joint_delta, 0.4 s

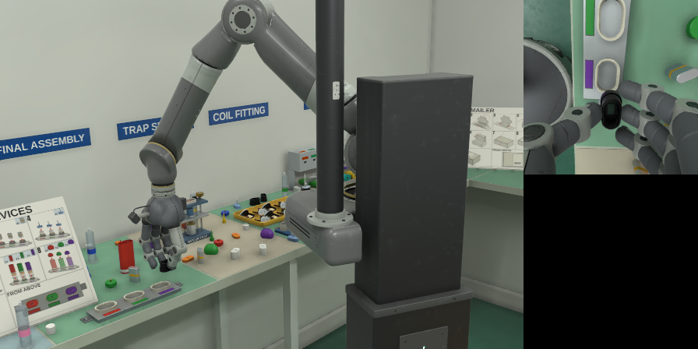R joints -63 37 -7 111 -2 35 16, 345 428 880, 3 2 -100, 90 44 3, 18, tips 0 -21 175, 30 17 177, 0 21 178, -30 17 177. Torso joints 796. Base. Camera -1008 600 1434, 92 -30 -24, -31 -95 -3

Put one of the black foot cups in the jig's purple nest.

R469527494485507484541485t500503499i500500500m500495499r500500500
